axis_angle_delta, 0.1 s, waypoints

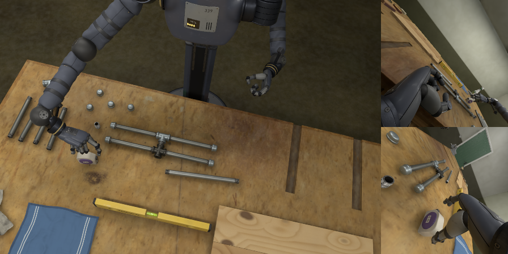R 605 -360 81, 35 19 -92, -14 98 15, 91, tips 15 -5 125, 24 100 126, 6 102 126, -10 40 66, -21 39 59. L 207 238 140, 46 -89 0, -89 -46 0, 11, tips 17 -29 106, 18 -65 107, 6 -44 74, -10 -40 66, -21 -39 60. Camera 1045 78 1324, -45 -3 -89, -18 98 5

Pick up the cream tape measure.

right position: 0.0 0.0 -2.5; rotation: -0.57 -0.47 0.68 0.5; gripper: 9.3; thumb: 0.0 -0.3 0.0; index: 0.0 0.2 0.0; middle: 0.0 -0.1 -0.1; ring: 0.0 0.0 0.0; little: 0.0 0.0 0.1
left position: 0.0 0.0 0.0; rotation: 0.02 -0.27 0.96 0.3; gripper: 1.1; thumb: 0.0 0.1 0.1; index: -0.1 0.0 0.0; middle: 0.0 0.0 0.1; ring: -0.1 0.0 0.0; little: -0.1 0.0 0.0
